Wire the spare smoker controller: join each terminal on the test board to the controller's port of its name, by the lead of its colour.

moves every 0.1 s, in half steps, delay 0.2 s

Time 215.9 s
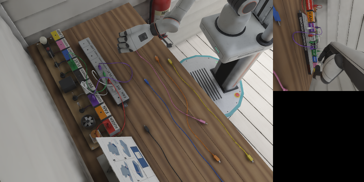C562 R479747462439564547431486430009t524545655i525588657m509561605r486557594l469555584e590619475

R523558559503524495500
R516554543504520498500
R513546529503514499500
R507534519
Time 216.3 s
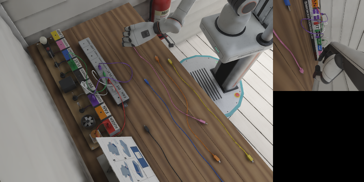C562 R484758475450565557419489442009t524545655i525588657m509561605r486557594l469555584e583623474

R504522512
R503510507500502500500
R502504504
hold
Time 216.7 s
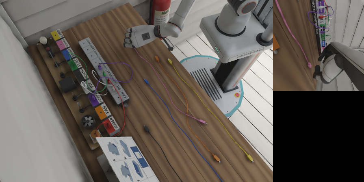C562 R486763478452565559417489445009t524545655i525588657m509561605r486557594l469555584e579626473

hold
R500498500
hold
hold
hold
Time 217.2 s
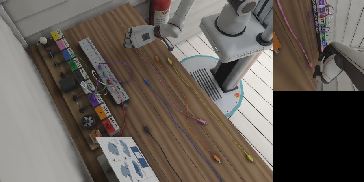C562 R486764478452565559417489445009t524545655i525588657m509561605r486557594l469555584e578626473

R503500499
hold
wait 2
R495508509500498500500
R491520515
